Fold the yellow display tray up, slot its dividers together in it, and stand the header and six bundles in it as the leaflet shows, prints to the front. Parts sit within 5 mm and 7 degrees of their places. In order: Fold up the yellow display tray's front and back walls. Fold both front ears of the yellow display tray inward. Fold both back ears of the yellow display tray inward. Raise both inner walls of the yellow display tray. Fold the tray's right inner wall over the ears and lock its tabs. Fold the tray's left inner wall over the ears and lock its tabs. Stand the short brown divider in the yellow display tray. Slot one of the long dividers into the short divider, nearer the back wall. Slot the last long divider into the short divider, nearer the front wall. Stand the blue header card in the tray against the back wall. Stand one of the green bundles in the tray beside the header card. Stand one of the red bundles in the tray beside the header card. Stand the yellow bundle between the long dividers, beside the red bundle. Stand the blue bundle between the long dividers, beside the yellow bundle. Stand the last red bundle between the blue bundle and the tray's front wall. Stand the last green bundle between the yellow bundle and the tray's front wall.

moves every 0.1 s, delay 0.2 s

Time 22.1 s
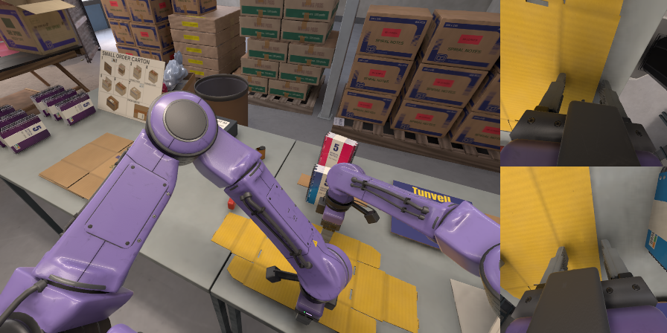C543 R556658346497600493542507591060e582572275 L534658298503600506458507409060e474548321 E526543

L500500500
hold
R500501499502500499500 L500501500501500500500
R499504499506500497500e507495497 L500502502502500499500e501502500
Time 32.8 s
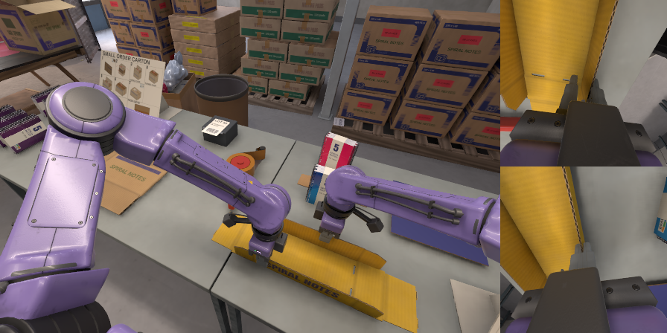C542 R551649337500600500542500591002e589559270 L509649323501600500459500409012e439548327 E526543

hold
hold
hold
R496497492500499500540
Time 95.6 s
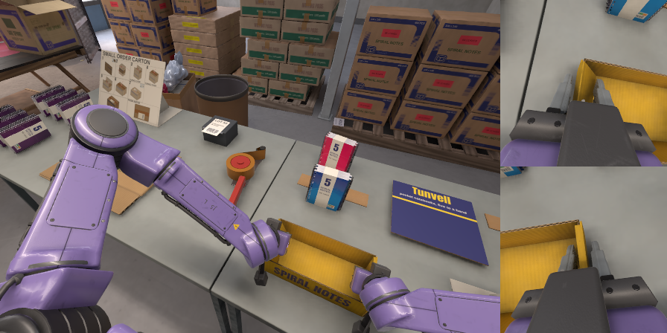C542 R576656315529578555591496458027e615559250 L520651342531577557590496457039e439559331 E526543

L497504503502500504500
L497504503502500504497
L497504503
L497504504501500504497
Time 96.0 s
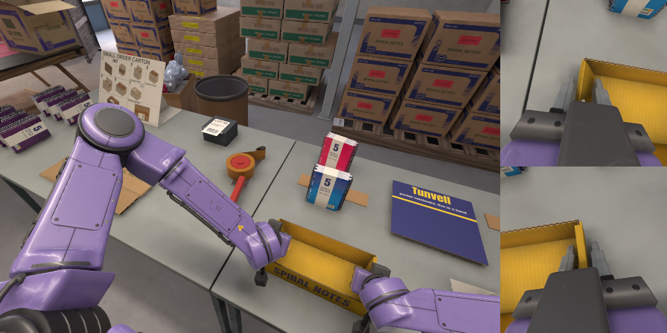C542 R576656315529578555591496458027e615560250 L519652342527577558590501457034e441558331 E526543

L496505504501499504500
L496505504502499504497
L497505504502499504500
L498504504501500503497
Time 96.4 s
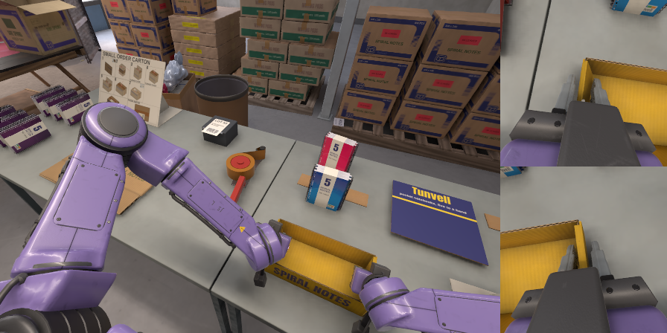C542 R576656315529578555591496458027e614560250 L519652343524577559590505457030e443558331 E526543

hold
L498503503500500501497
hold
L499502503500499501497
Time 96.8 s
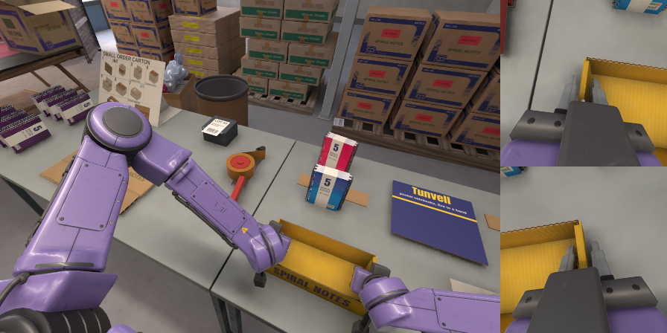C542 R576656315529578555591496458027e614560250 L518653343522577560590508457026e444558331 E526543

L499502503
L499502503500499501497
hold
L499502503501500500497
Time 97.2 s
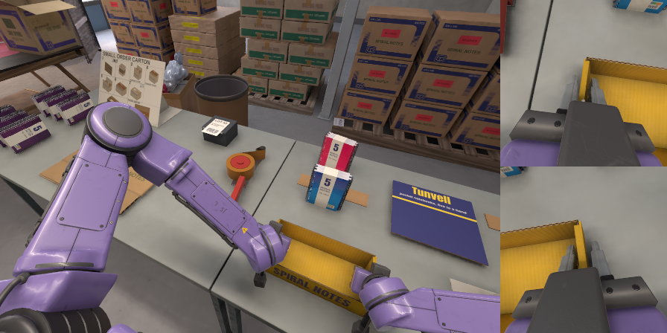C542 R576656315529578555591496458027e614559250 L518653343522577560590508457022e444558331 E526543

hold
L499502503501500501497
hold
L499501503500500501497
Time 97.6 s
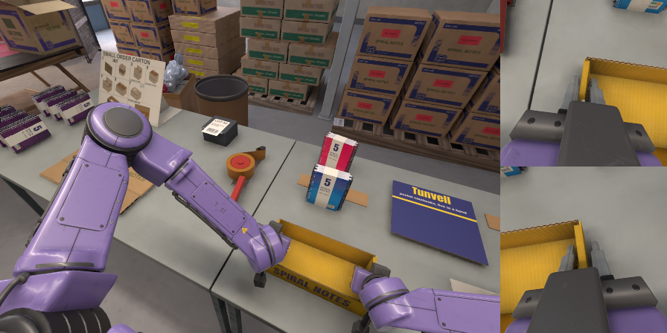C542 R576656315529578555591496458027e614559250 L518653343522577560590508457019e444558331 E526543

hold
L499501503500499501491
L499500503501499501491
L500499502501499501492
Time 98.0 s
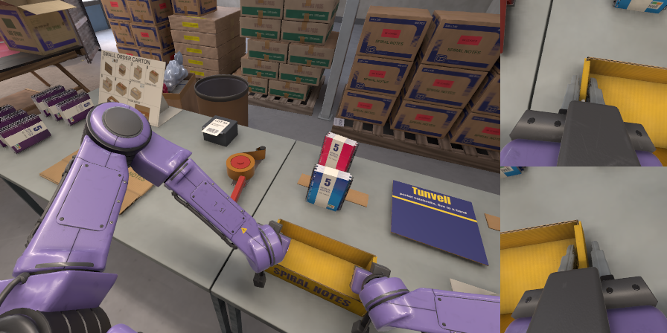C542 R576656315529578555591496458027e615559250 L518653343523577560590507457017e444558331 E526543

L500499502501500502493
L500499502501500502493
hold
hold
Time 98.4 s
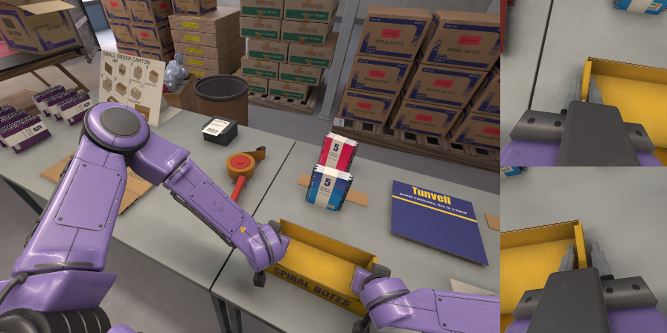C542 R576656315529578555591496458027e615560250 L518653343523577560590506457014e443558331 E526543

hold
hold
hold
R500498500501502501500 L500501503501500502509
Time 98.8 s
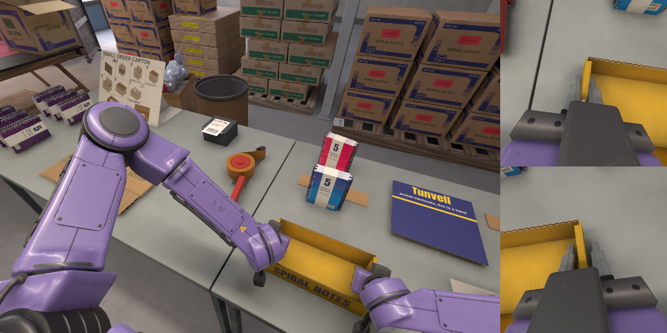C542 R576656315529578555591496458027e615560250 L518653343523577560590507457014e443558331 E526543

R499486499498502504500e504492490 L500502503
R499472498493502507500e505480482 L499504502
R498460497487501509500e503471478 L498506500501499501509
R497455495481501510500e500468479 L498508500
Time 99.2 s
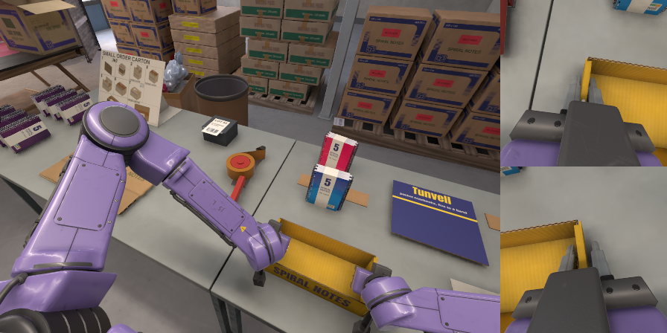C542 R575655314528580554591497458027e615559248 L518653343523577560590507457015e443558330 E526543

R496457495480500511500 L499510500
R496469497484500509500 L499513500500500501509
L499515500
R499494501 L500514500501500500500
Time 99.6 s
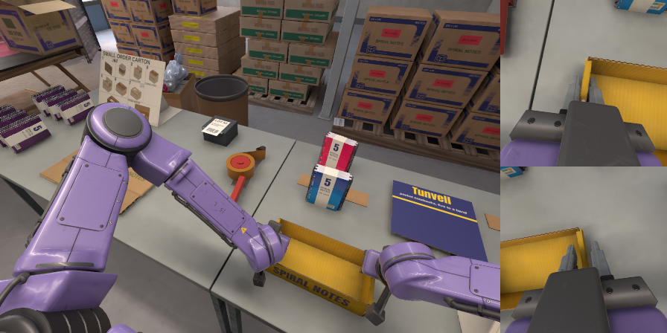C542 R575641313520590538590498456027e616549242 L518654344522577561590508457016e444559331 E526543

L500513501501500499509
L501512500501500497500
L502511500501500495509
L502511500
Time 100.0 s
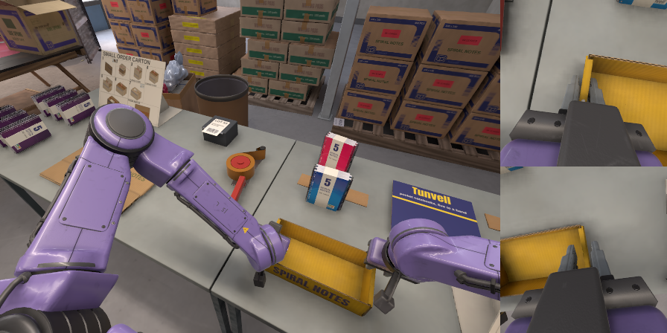C542 R574637312515594531590499457027e616547240 L517655343521578559590508457018e445559331 E526543

L501511501502500497500
hold
hold
hold
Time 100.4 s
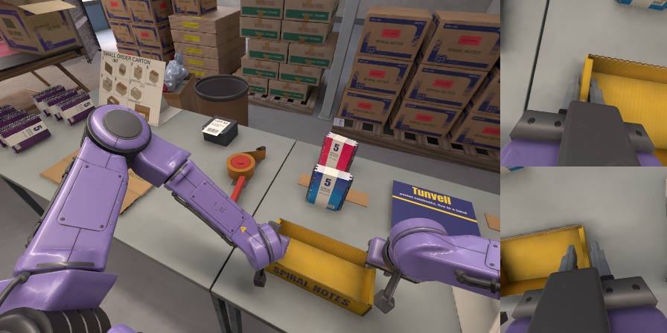C542 R575637312515594531590499457027e616547240 L518656343523579557590504457018e443559331 E526543

hold
hold
R501502502
R501502503
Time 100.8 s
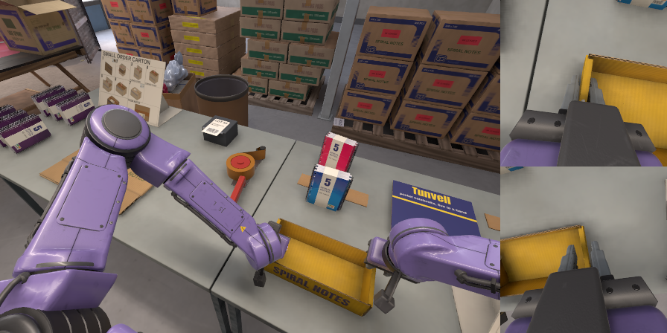C542 R574637313515594531590499457027e616547240 L518656343524579557590504457018e443559331 E526543

hold
hold
hold
hold
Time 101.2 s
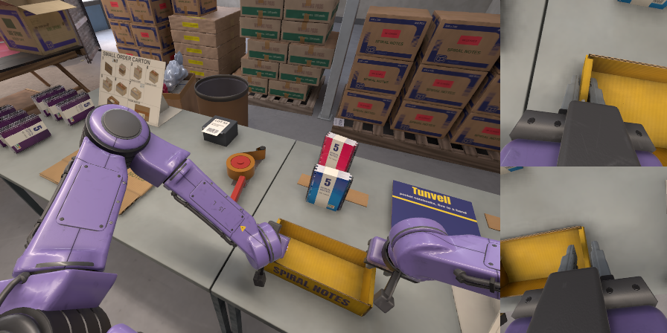C542 R575637313515594531590499457027e616547241 L518656343523579556590504457018e443559331 E526543

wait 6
L500508502
L500506502505500500500
L500503502505500501500
L500501502505500501500
L500499502505500501500
L500497502504500501500
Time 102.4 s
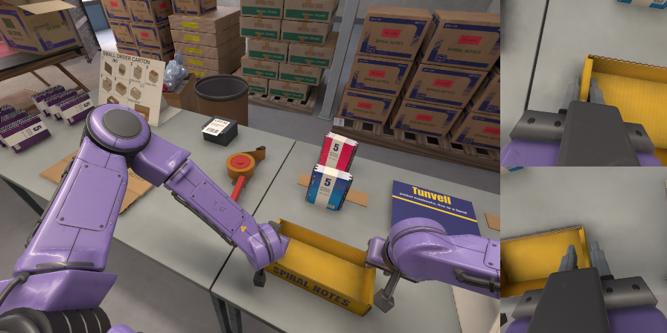C542 R575637313515594530590499457027e616547240 L518655343523579557590505457018e443559331 E526543

hold
hold
hold
L500500499500500500490
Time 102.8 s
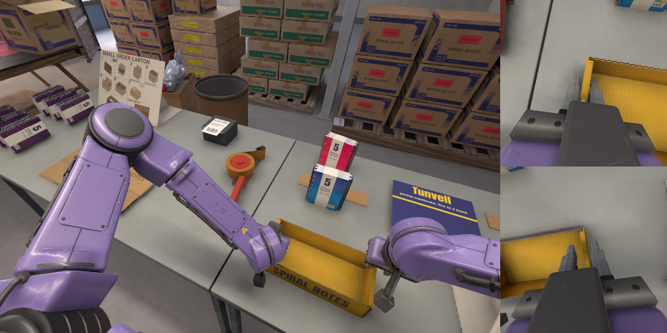C542 R574637313515594530590499457027e615547240 L517654343521577560590508457018e444558330 E526543

L500499499
L499500500501500501492
L499500501501500502493
L499501501501500502493
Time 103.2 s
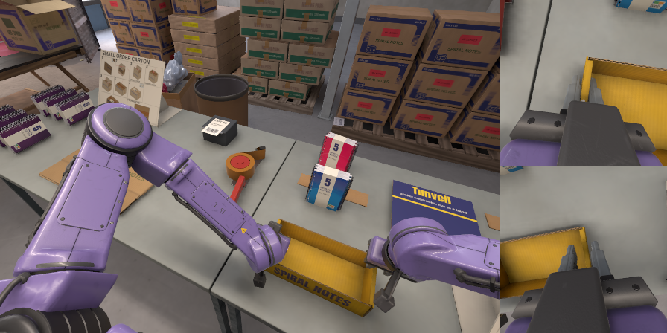C542 R574637313515594530590499457027e615547240 L518654343523577560590507457015e444558330 E526543

hold
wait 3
L498504501502500503509
L498507502
L498511502
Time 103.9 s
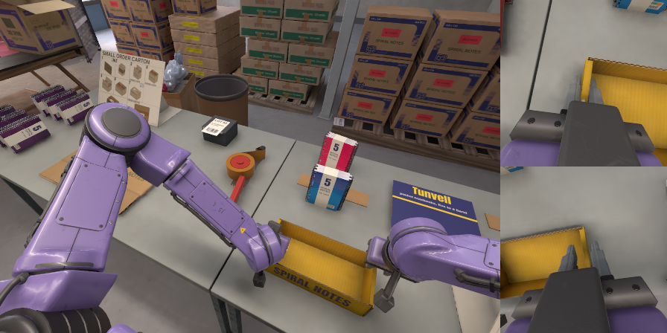C542 R574637313515594530590499457027e615547240 L518654343523577559590506457014e443558330 E526543

L499512501501499501509
L499513501
L500512501500499500509
L501511501501500498500
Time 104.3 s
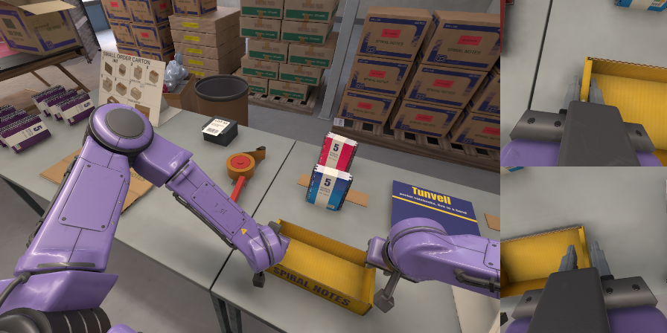C542 R575637313515594531590499457027e616547241 L518655343522577560590508457017e445559331 E526543

L502511501501500496500
hold
hold
L501511502503499498500
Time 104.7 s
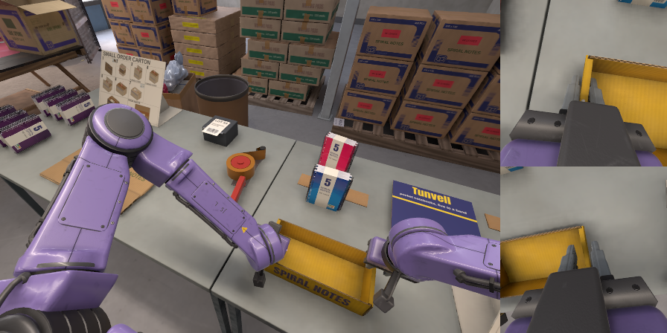C542 R575637313515594531590499457027e616547241 L518656343522579557590506457017e444559331 E526543

hold
hold
hold
hold
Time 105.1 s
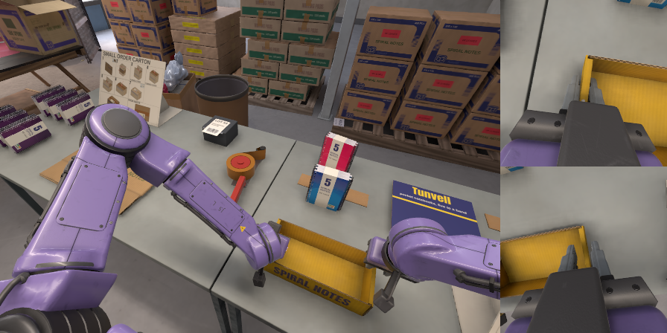C542 R575637313515594531590499457027e616547241 L518656343524579556590504456017e443559331 E526543

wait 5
L501510503504499499510
hold
hold
hold
hold
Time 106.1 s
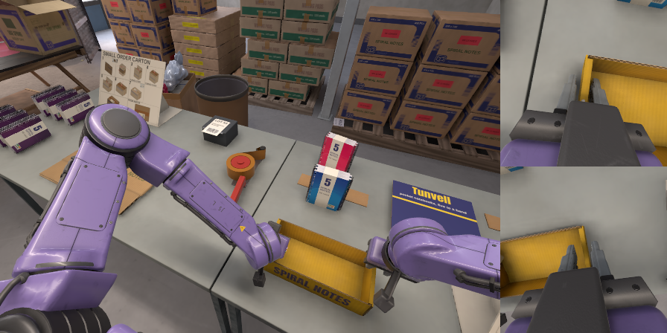C542 R575637313515594531590499457027e616547241 L518656343524579556590504456027e443559331 E526543

hold
R513487500498495499500 L500499502501499498500
R526472498496491498500 L499487501497498498500
R538457495494486498500e516496460 L498472500491498502500
R542450492493484498500e516499458 L498458497485499506500
R545446491493483498500e514501459 L496449496483500508500
R547445491492482498500e510500464 L494444499485500507500
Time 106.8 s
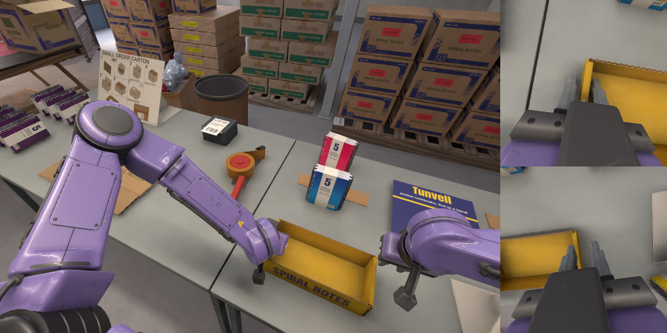C543 R581630311515595528593496464027e618546232 L517653342523582553591501457027e440556329 E526543

R548446491492482498500e507500469 L490441506492500503500
R548446491492481498500e505501475 L485438511500500500500
R550448489492481498500 L482436514505501498500
R552450487493481498500 L481435514507501497500e458488477
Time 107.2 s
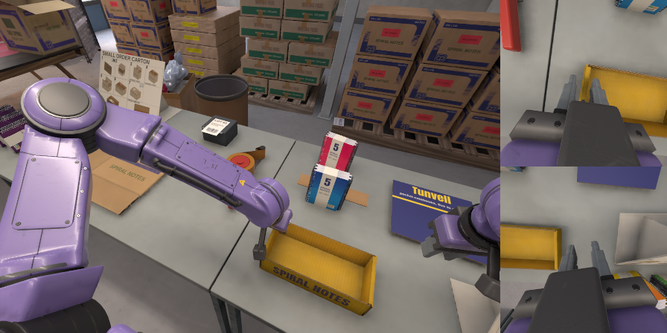C542 R596612309511597523598492484027e622546220 L515635342517591539590502457027e432545324 E526543

R555454485493481499500 L481435515508500497500e460492478
R558458484493482499500 L481435515508500497500e463496478
R560462482493482499500 L481435516508500498500e467498479
R561464481493482499500 L481435516508500498500
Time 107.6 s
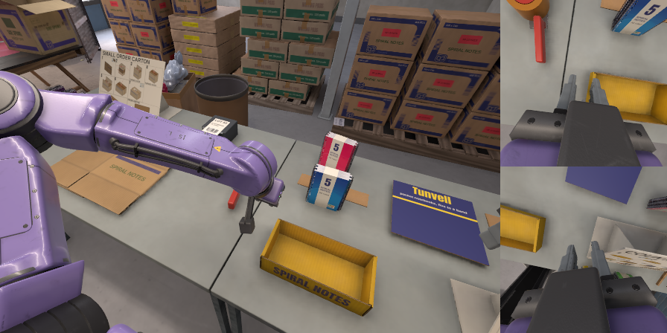C542 R613595305508598518599490506027e624547213 L509614347520588544590502457027e419541316 E526543

R558467481494483500500 L480435516508500498500
R551472482495485500500 L481435515509500497500e476503483
R535482488496490500500 L482439514508500497500e479509489
R519491494 L484446513507500498500e484509493
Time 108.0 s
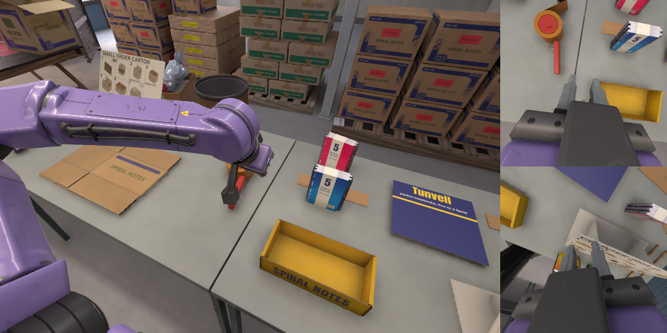C543 R633583300505599512596491527027e624547211 L503593352522583552590503457027e408540309 E526543

R507497498499498499500 L488464509505500499500
hold
L498494501
hold
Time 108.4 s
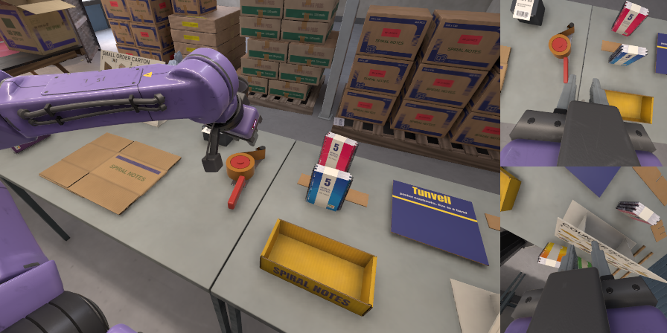C543 R641578297504599509593493536027e623546212 L497575356524577558590504457027e402543306 E526543

L500499500500500500500
hold
hold
hold
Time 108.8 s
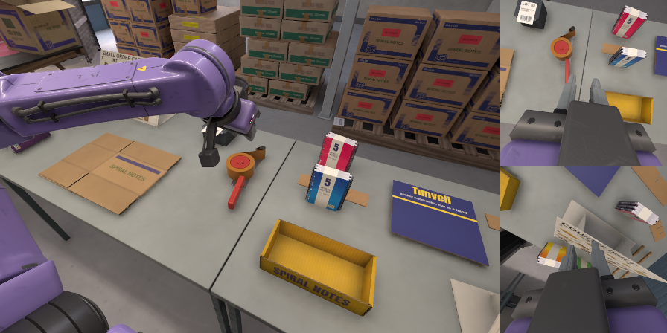C542 R642578296505599510593492536027e623546212 L496573357524577559590505457027e402543306 E526543

hold
R500500499 L500500499
R499499499 L499500498
R499499499
hold
L500500500
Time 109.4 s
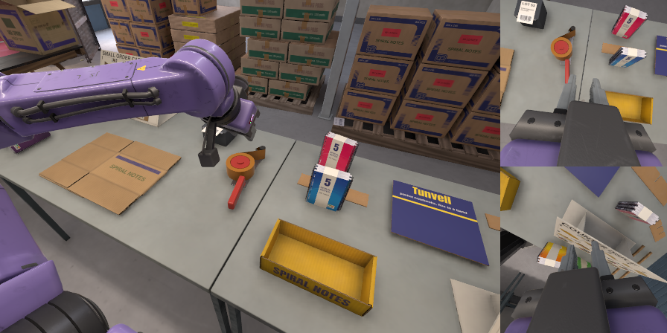C543 R642578296505599510593492536027e623546212 L496573356524577559590504457027e402543306 E526543

hold
hold
B500500498
B500500493
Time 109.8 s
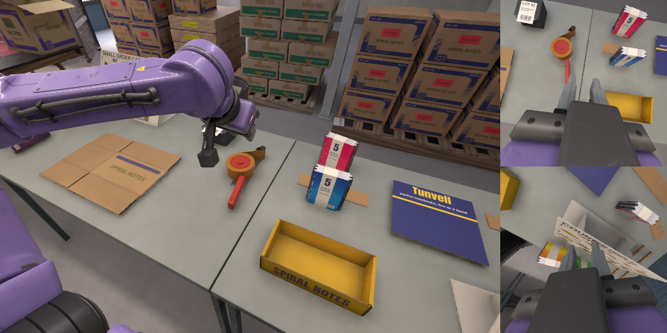C543 R641578296505599510593492536027e623546212 L496573356524577559590504457027e402543306 E526543

B500500485
B500500475
R501501499 B500500467
L502499499 B500500459
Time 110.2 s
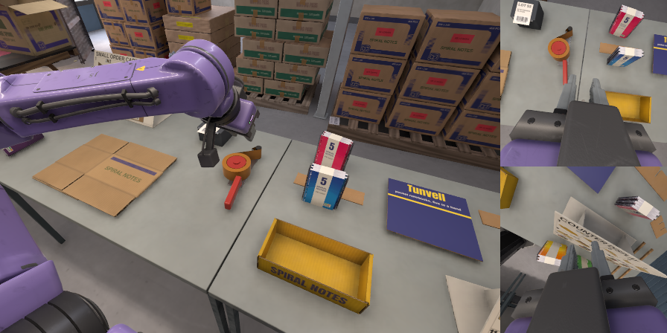C543 R641578296505599510593492536027e624546213 L496574356524577559590504457027e401543305 E526543

R501500498 B500500452
B500500445
B500500439
R501500499 L501500500 B500500434
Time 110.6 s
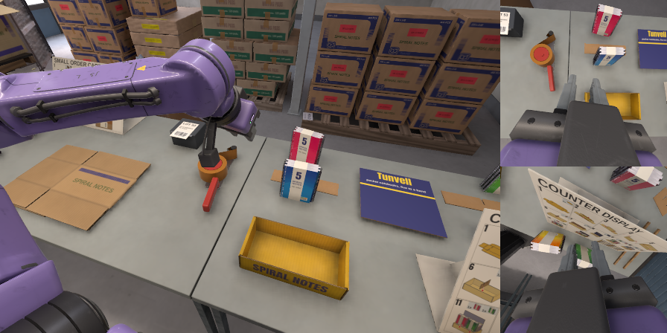C543 R642578296505599510593492536027e624546214 L497573356524577559590504457027e400543304 E526543

B500500428
B500500424
R500500499 B500500420
B500500417
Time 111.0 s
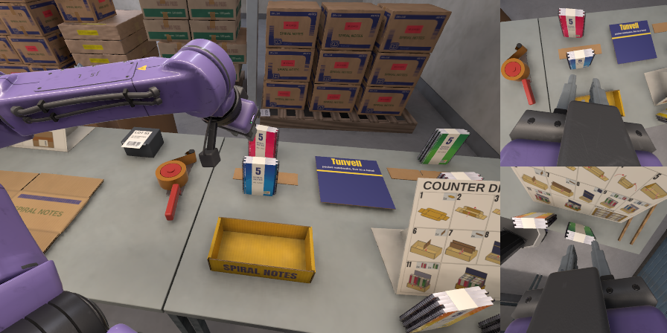C543 R642578296505599510593492536027e624546215 L497573356524577559590504457027e400542303 E526543

B500500415
B500500414
B500500414
B500500414
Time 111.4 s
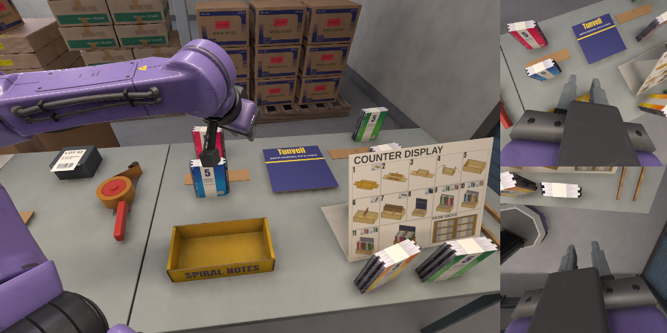C543 R642578296505599510593492536027e624546215 L497573356524577559590504457027e400542303 E526543

B500500415
B500500417
B500500420
B500500424
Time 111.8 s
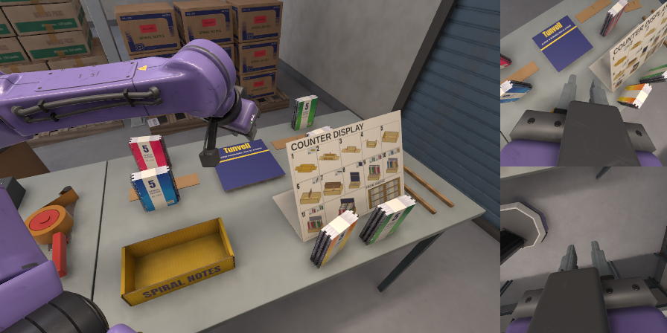C543 R642578296505599510593492536027e624546215 L497573356524577559590504457027e400542303 E526543

B500500428
B500500434
B500500440
B500500447
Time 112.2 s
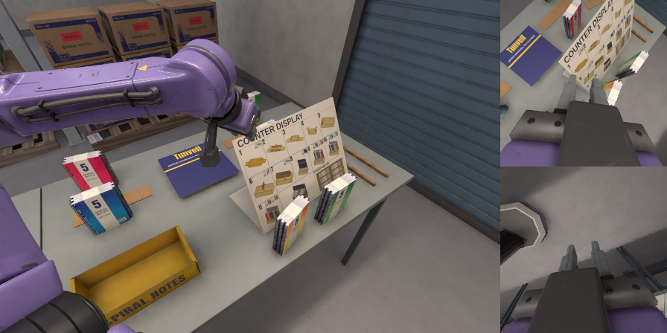C543 R642578296504599510593492536027e624546214 L497573356524577559590504457027e400542303 E526543

L499500500 B500500453
R499500501 B500500460
B500500468
L499500500 B500500477
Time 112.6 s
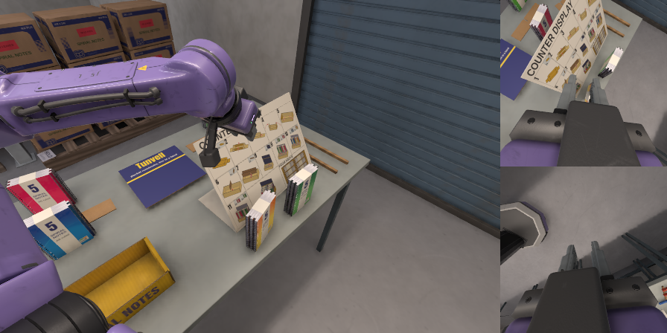C543 R642578296504599510593492536027e623546211 L497573356524577559590504457027e402542306 E526543

R499499501 L498500500 B500500486
R499499502 B500500494
L498500500 B504500498
R499500501 B513500500
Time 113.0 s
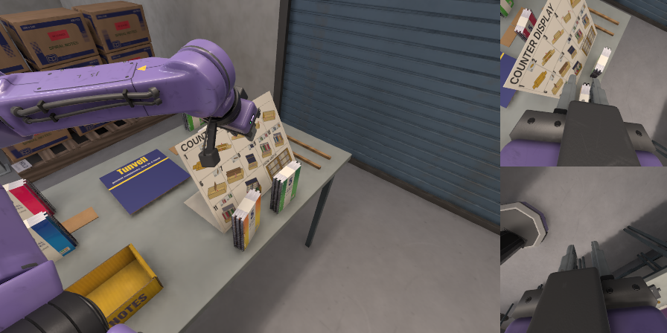C542 R641578296505599510593492536027e623546212 L496573356524577559590504457027e402542306 E526543

B524500501
B534500501
B543500500
B551500500
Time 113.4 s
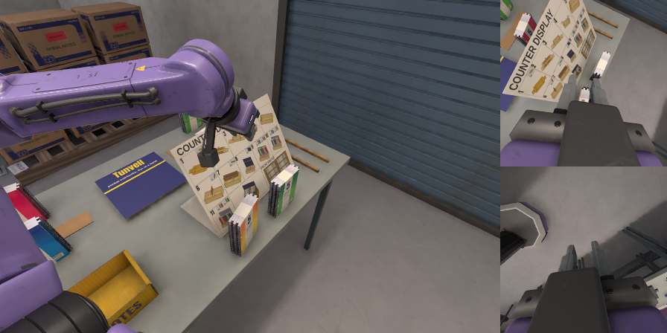C542 R642577296505599510593492536027e624546213 L496573357525577559590504457027e403543307 E526543

B558500500
B564500500
B568500500
B571500501
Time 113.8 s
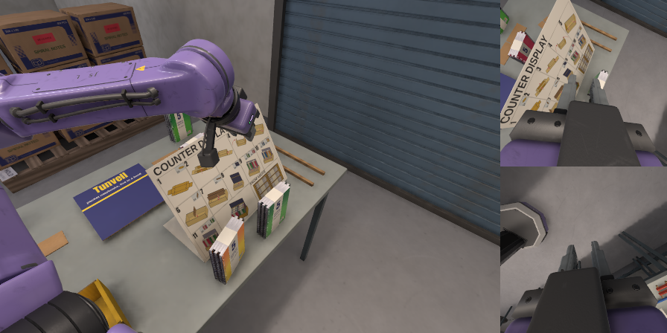C542 R641578296505599510593492536027e622546209 L496573356524577559590504457027e401543303 E526543

B571500501
B570500500
B568500500
B565500500
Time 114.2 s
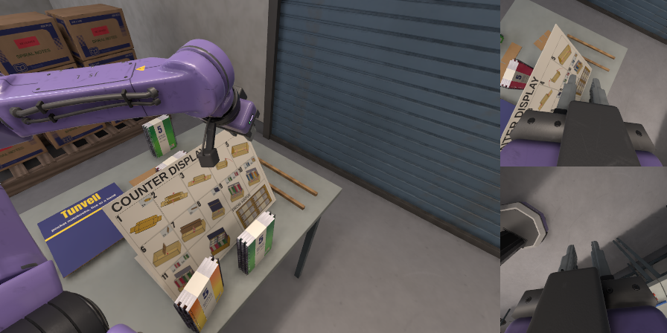C543 R641578296505599510593492536027e622546208 L496574356524577559590504457027e400543302 E526543

B559500500
B552500500
B544500500
B535500500
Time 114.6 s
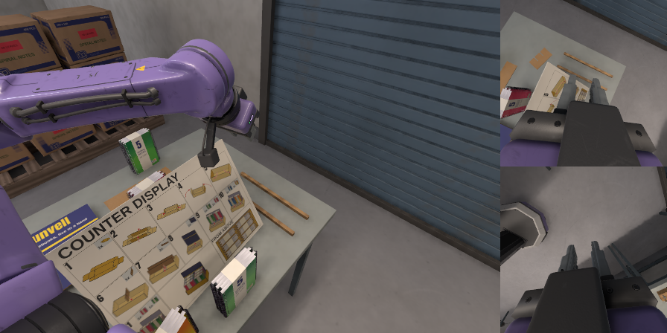C543 R641578296504599509593492536027e622546208 L496574356524577559590504457027e400543302 E526543

B525500500
B514500500
B505500501
B500500505
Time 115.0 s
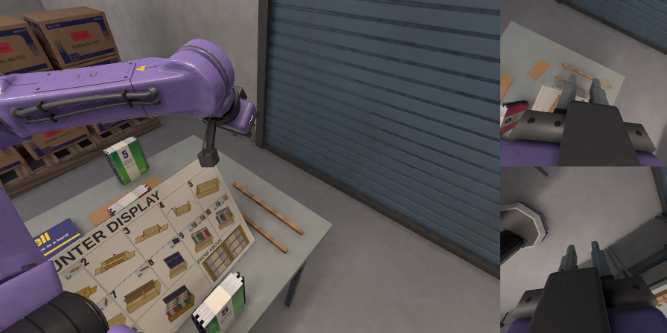C543 R641578296504599509593492536027e623546210 L496574356524577559590504457027e401543304 E526543

B499500513
B500500522
L499501502 B500500530
B500500537
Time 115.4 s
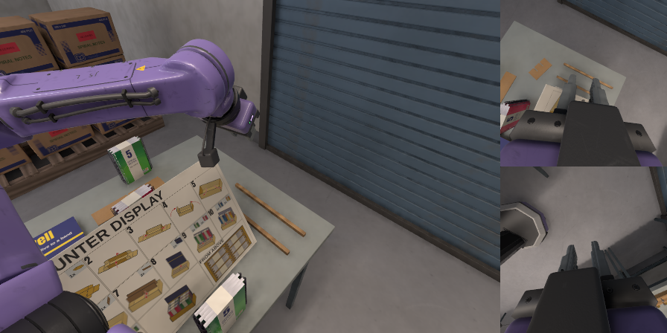C542 R641578296505599510593492536027e623546211 L496573356524577559590505457027e403543307 E526543

R499500501 B500500544
R498499500 B500500550
B500500556
L499500500 B500500562
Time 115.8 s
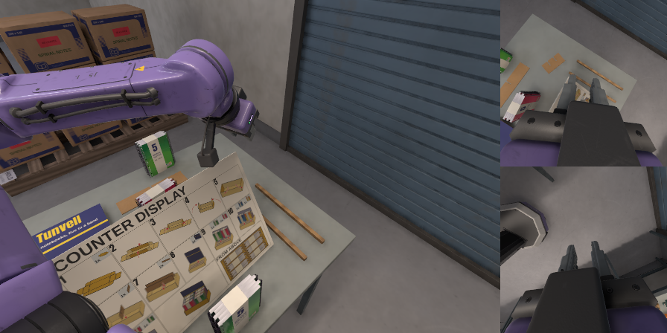C542 R641578296505599510593492536027e623546209 L496573356524577559590504457027e403543307 E526543

B500500568
R499500501 B500500573
B500500577
R499499500500499500500 L499500500 B500500580
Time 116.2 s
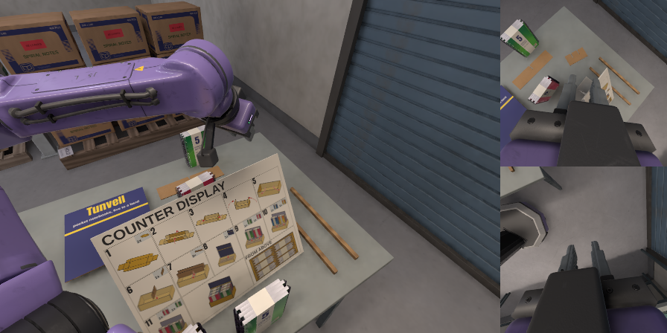C543 R641578296504599510593492536027e623546208 L496573356524577559590504457027e404543308 E526543

L499500500 B500500583
B500500585
R500500500 B500500587
B500500587
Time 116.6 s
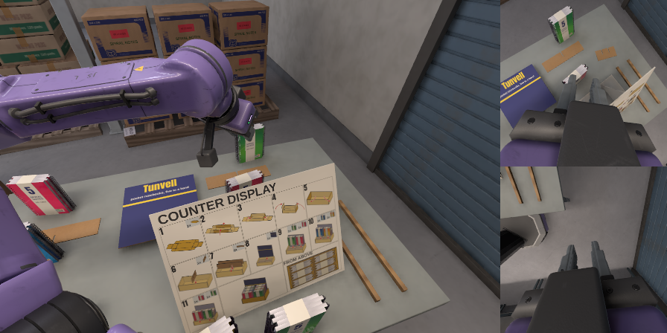C543 R641578297504599510593492537027e623546208 L496573356524577559590504457027e404543308 E526543

B500500587
B500500586
B500500585
B500500583
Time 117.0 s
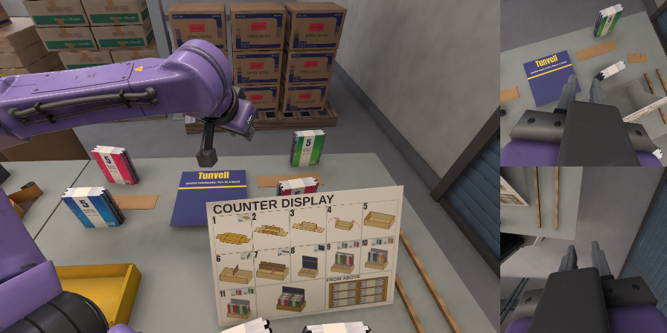C543 R641578297504599509593492537027e623546208 L496573356524577559590504457027e404543308 E526543

B500500580
B500500576
B500500571
B500500566
